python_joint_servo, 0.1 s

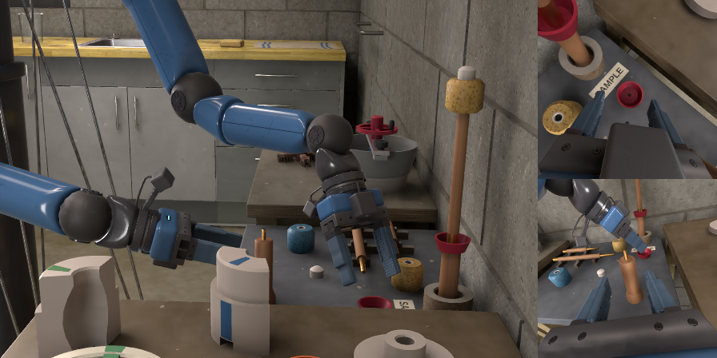R joints 8 -25 109 71 -35 102, 462 -143 849, 86 44 -27, 46 -89 0, 54. L joints -23 28 64 13 -60 -23, 656 -76 817, 42 -39 -82, -68 -73 0, 69. Torso joints 661. Base. Camera 850 -1054 1244, -33 90 -28, 94 35 1
right.servo_j([0.131, -0.435, 1.899, 1.241, -0.619, 1.782])
right.gripper.move(0.054)
left.servo_j([-0.402, 0.496, 1.115, 0.229, -1.041, -0.401])
left.gripper.move(0.069)
torso.move(0.661)
base.move(0.000, 0.000, 0.000)

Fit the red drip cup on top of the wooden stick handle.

right.servo_j([0.116, -0.415, 1.876, 1.240, -0.603, 1.785])
left.servo_j([-0.406, 0.512, 1.069, 0.231, -1.011, -0.404])
